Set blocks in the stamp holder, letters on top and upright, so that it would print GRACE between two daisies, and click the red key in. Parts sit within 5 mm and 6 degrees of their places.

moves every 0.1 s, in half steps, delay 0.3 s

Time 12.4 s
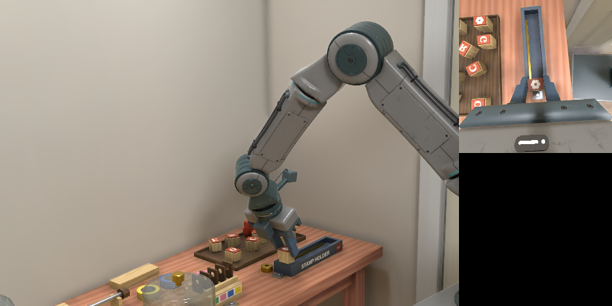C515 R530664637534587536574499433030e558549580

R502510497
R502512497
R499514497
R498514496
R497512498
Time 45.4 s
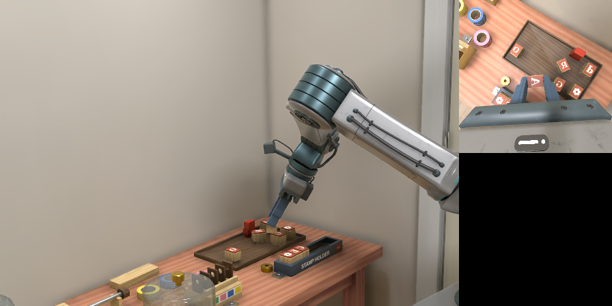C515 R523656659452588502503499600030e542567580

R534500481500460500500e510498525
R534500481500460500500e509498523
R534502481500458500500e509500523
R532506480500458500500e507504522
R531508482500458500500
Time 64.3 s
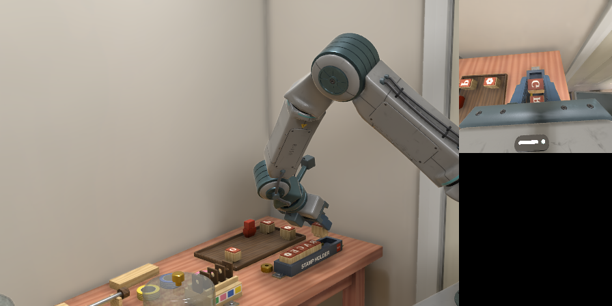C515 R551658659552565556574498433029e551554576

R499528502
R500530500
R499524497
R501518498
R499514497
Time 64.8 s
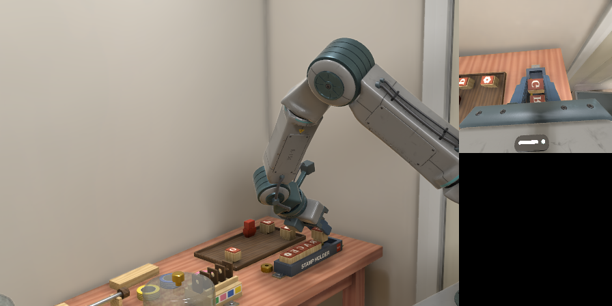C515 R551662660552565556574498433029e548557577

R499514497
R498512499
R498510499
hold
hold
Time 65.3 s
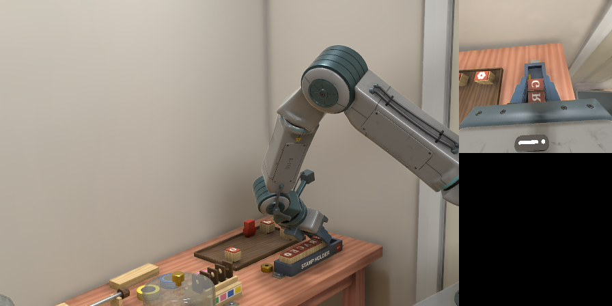C515 R551666659552565556574499433029e546560577

R499502502500500500511
hold
hold
hold
R501498498
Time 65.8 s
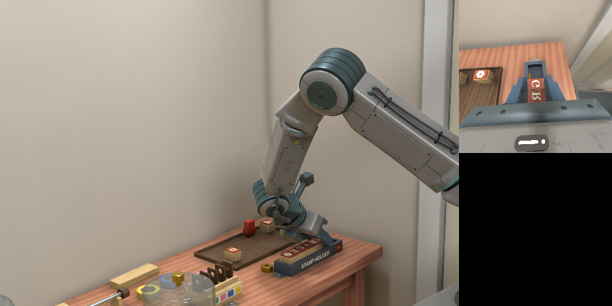C515 R551667659552564556574499433040e546561577

R500492500
R500484500
R502474501
R501470503
R493468510
R484470521
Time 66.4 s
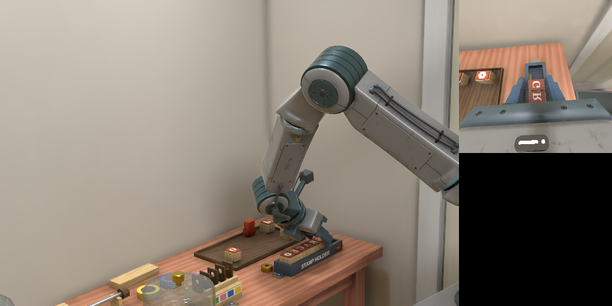C515 R551664659552565556574499433040e547559577

R471476536500502500500
R462484551
R452496562501502498500
R449504567501502498500
R450512565
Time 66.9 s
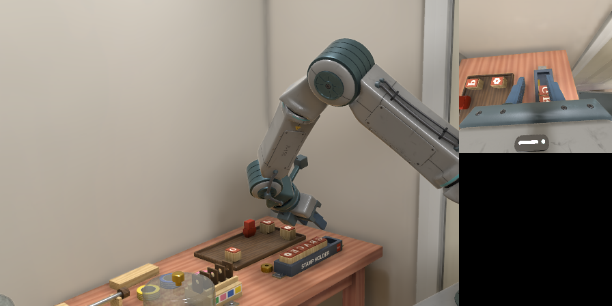C515 R546658666553565555573499432040e549558581

R455512561502502501500
R465510546
R476508530
R488504514500500500500
hold
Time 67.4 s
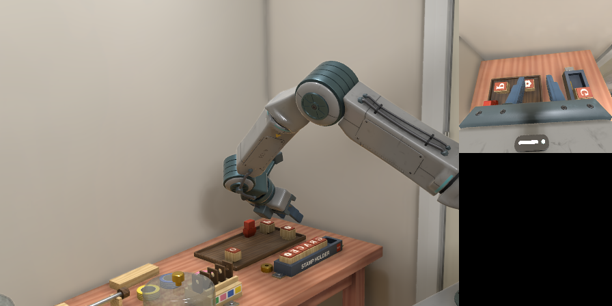C515 R534660681554564554572499430040e545570592

hold
hold
hold
R506512509e494510501
R513526516
R512536515
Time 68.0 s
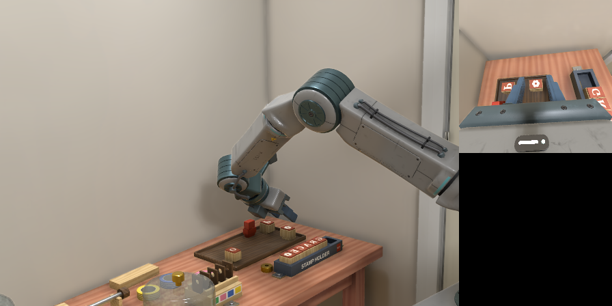C515 R533660683554564554572499430040e544572593

R507534507
R502528501e502510516
R502520501e506504516
R502512501e507502512
Re503500502
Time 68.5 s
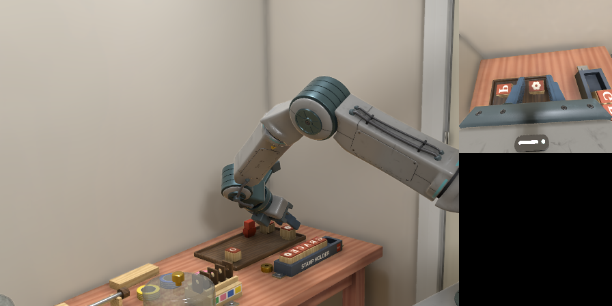C515 R535667685554564555572499430040e543576596

hold
hold
hold
R500500500500500500460
hold
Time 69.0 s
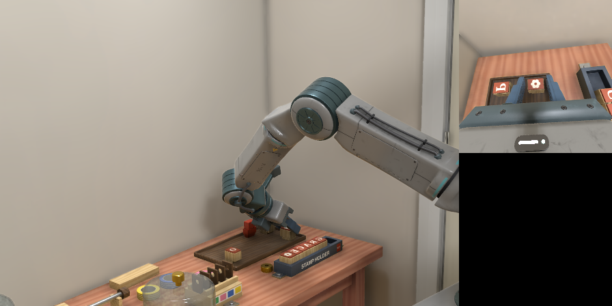C515 R535669685554564555572499430040e543577598

hold
hold
R500494500
R500482500
R500470500
R500462500
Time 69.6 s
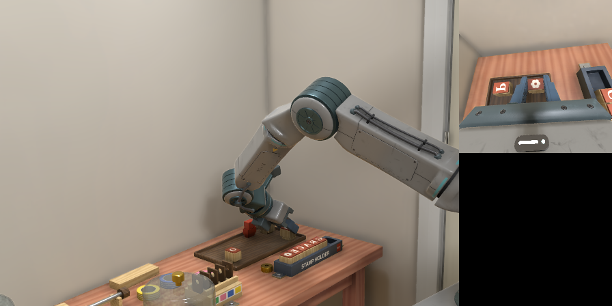C515 R535669685554564555572499430029e544576598

R503458495
R512458486
R521460468500498500500
R532468451
R541480438
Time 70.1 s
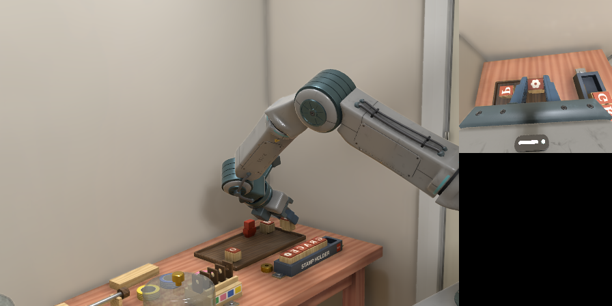C515 R535661685554564555572499430029e546570596

R548496431
R549506429500498500500e511462450
R545510431
R537510443498498499500
R526508460
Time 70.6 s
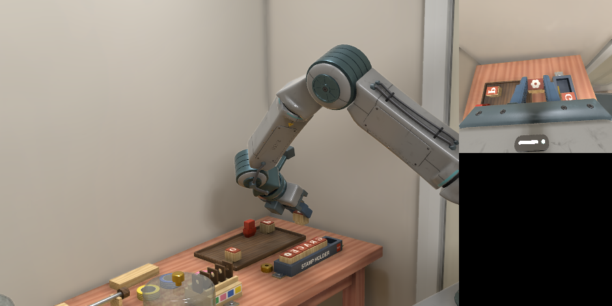C515 R544656671553564555573499431029e551557585

R515504477
R508502488
hold
hold
hold
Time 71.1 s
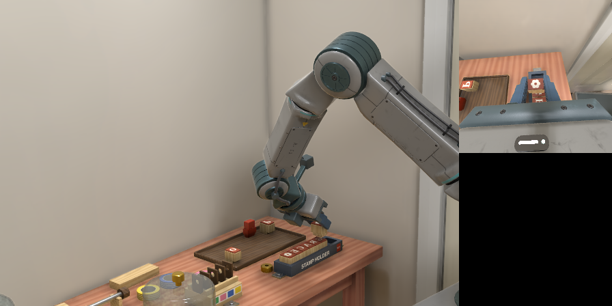C515 R552658660553564556574498432029e553553579

R506500509
R513502516
R517506521
R516512520
R510524514
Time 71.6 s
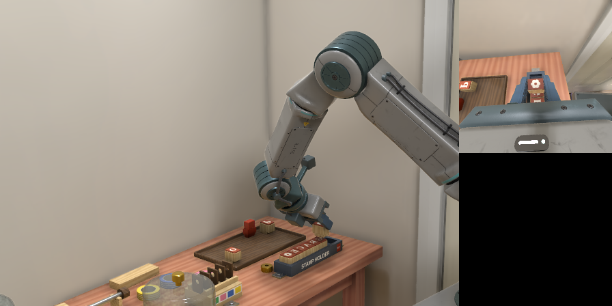C515 R553658661553564556574498432029e553554580

R504532505
R499528497
R501520496
R501514496
R499514497
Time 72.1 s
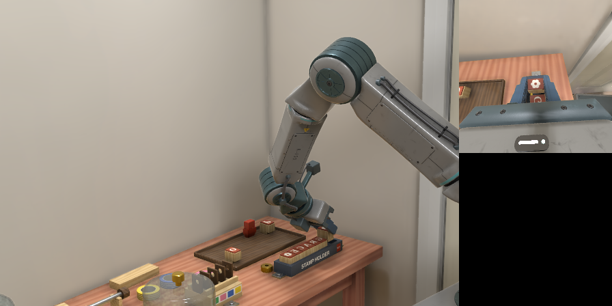C515 R555663664553564556573498432029e550557582

R498512499
R497510501
hold
hold
hold
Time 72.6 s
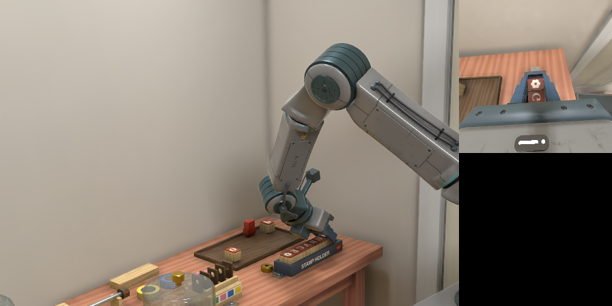C515 R555667663553564556574498432029e548559583

R500502500502500501512
hold
R500500500
hold
R500494500
R500488500
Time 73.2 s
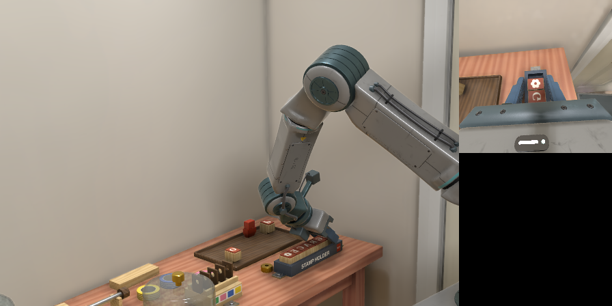C515 R555667663553564556573499432041e548560582

R500478500
R500470500
R499468502498494499500
R492468504496486502500
R482470510494476506500
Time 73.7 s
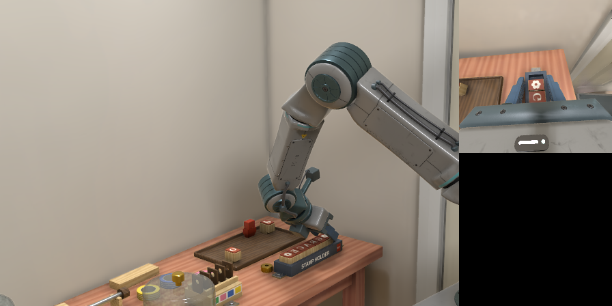C515 R555664663553564556574499432041e550557582

R473474516491468506500
R464484522491464506500
R460494524489462505500
R459500523489460505500
R459500523491460503500
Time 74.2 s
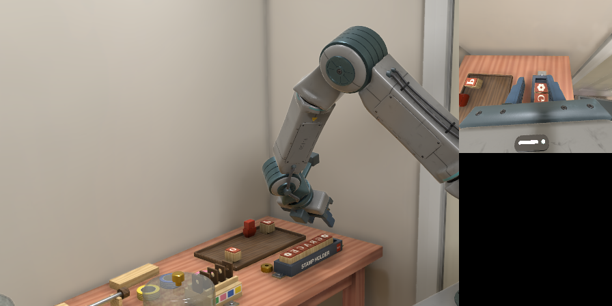C515 R551657666540568561585498447041e557549581

R459500523493460503500
R457500525493460503500
R460500524494460501500
R460500524497460501500
R459500523499460502500
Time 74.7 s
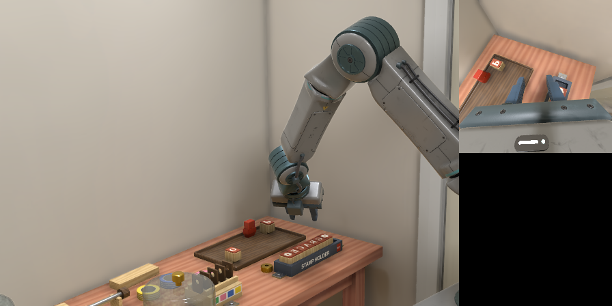C515 R540657672516574565598498479041e562547584

R457500525502460501500
R462498525502462501500e469518485
R465502520502466501500e436540456
R469500518503470502500
R467500517506470502500
